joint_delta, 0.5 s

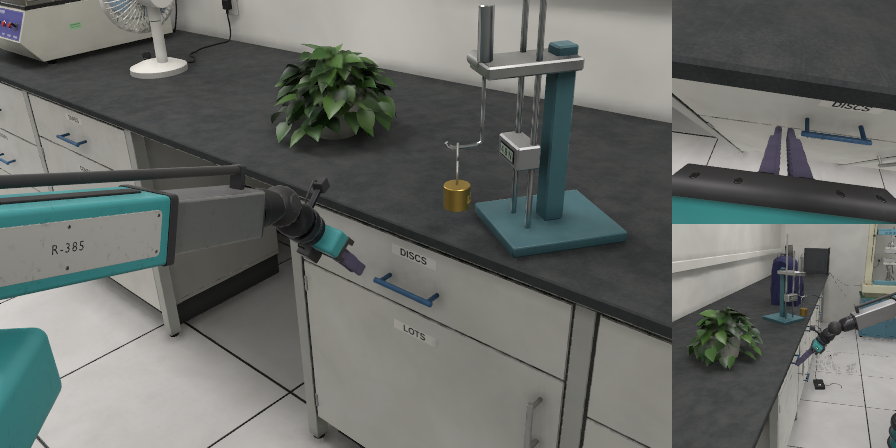R joints 29 70 199 -20 -32 -151, 765 -454 64, 46 -46 -75, -71 -71 0, 10. Torso joints 587. Camera -469 -459 792, 89 3 -45, 0 -100 -6

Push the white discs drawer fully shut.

R488506454489487515548
